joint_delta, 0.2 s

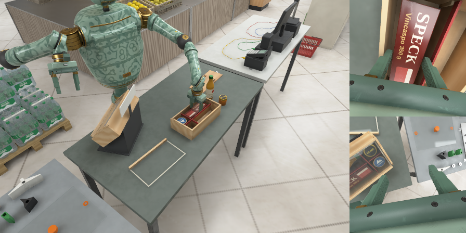R joints 96 83 -68 130 -145 122 -16, 391 -404 415, 46 -21 -86, 21 -92 34, 80. L joints 75 24 -100 52 110 -80 -27, 560 235 63, -1 1 -100, 99 17 -1, 60. Torso joints 459. Base. Camera 1355 -554 1020, -58 45 -68, 63 78 -2

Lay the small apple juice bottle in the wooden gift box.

L528524504549513467528500
